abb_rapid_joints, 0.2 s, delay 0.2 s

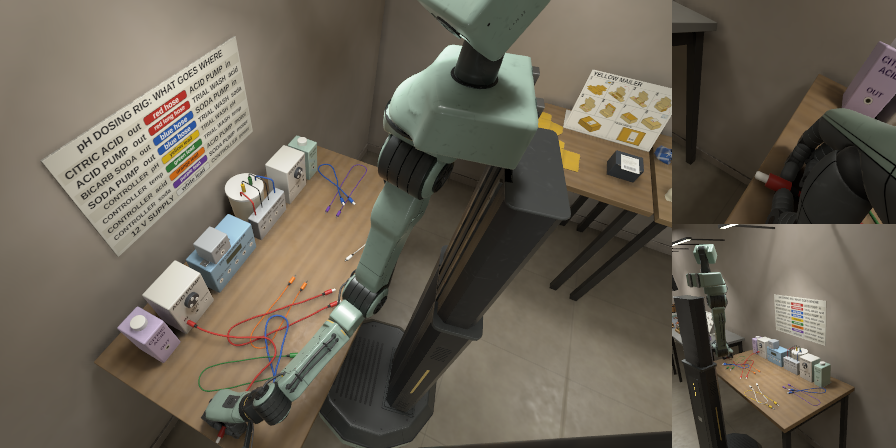R joints -65 8 79 -37 -65 85, 403 449 857, 7 24 -97, 99 -12 4, 1, tips 23 40 127, 25 68 130, 8 52 87, -13 48 77. Torso joints 806. Base. Camera 97 542 1976, 15 -61 -78, -96 -27 3
MoveAbsJ [-64.8,7.8,79.4,-36.6,-65.0,85.3], vmax, fine, tool0;
g_MoveTo 1.2;
Set_thumb [23.0,40.1,127.1];
Set_index [25.1,68.4,129.6];
Set_middle [8.3,52.3,87.3];
Set_ring [-13.5,48.5,77.1];
Set_torso [806.3];
Set_base [0.0,0.0,0.0];

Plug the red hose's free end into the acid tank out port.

MoveAbsJ [-64.8,7.8,79.0,-36.8,-64.7,85.5], vmax, fine, tool0;
g_MoveTo 0.0;
Set_thumb [24.0,52.3,123.0];
Set_index [26.6,57.1,124.5];
Set_middle [8.3,52.3,81.0];
Set_ring [-13.5,49.0,71.9];
